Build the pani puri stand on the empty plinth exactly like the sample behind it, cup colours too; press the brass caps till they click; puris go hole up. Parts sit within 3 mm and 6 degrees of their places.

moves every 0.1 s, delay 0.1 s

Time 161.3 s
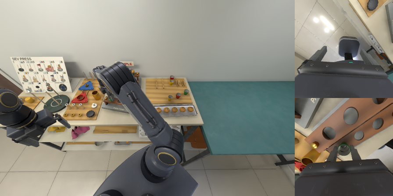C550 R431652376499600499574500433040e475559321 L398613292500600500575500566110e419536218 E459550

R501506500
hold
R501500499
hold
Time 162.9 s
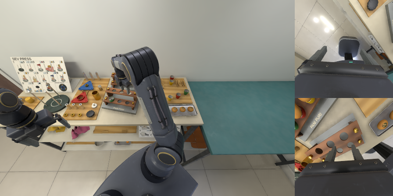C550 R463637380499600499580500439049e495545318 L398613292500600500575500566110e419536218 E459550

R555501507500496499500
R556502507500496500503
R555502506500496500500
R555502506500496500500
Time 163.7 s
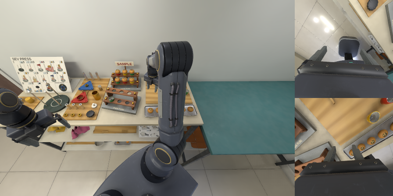C550 R511639387500600499586500450052e518540320 L398613292500600500575500566110e419536218 E459550

R555501506500496500500
R553502506500496500500
R554502507500496500500
R555502507500496500500
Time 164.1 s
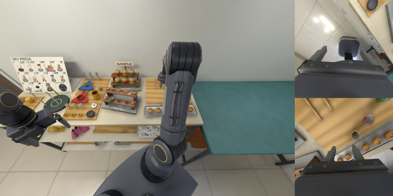C550 R535640390499600499589500455052e526541323 L398613292500600500575500566110e418536218 E459550

R555506506501496499500
R552512505501496499500
R544522504500496500500
R531530503500497500500
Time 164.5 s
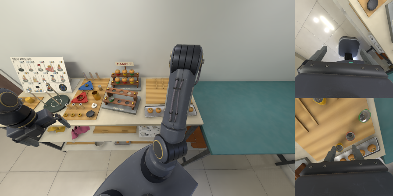C550 R558644393500600500592500461052e531546329 L398613292500600500575500566110e418536218 E459550

R517528502
R507522500
R502511498
hold
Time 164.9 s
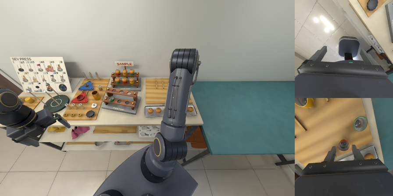C550 R565656394500600499593500463052e534553337 L398613292500600500575500566110e418536218 E459550

hold
hold
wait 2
R499499499
hold
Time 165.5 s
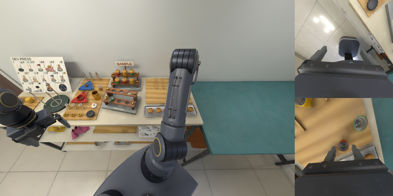C550 R565656394500600500593500462052e534553337 L398613292500600500575500566110e418536218 E459550

R499499498
hold
hold
hold
R500506499
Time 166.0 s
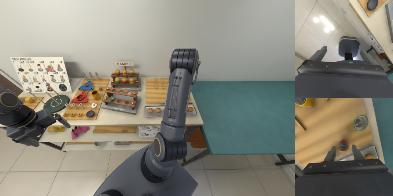C550 R564656394500600500593500463052e533553337 L398613292500600500575500566110e418536218 E459550

R500513500
R499515500
R499512499
R500506498
